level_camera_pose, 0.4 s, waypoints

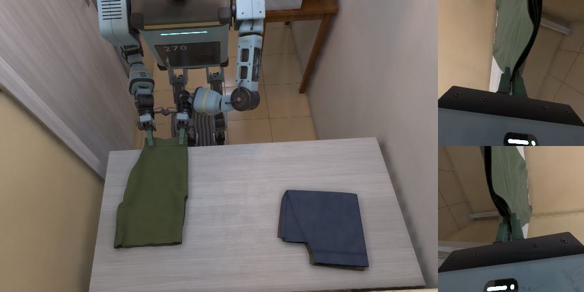R -342 1144 611, 18 25 -95, 4 -97 -25, 5. L -206 1143 615, -9 25 -96, 1 97 25, 7. Base. Camera 1153, -3 89 46, 100 3 0
R414786403518525405504403475005 L449786404491525404501597525007 B500500500

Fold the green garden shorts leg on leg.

R415782404519528406501404471000 L449782405490528404498596528008
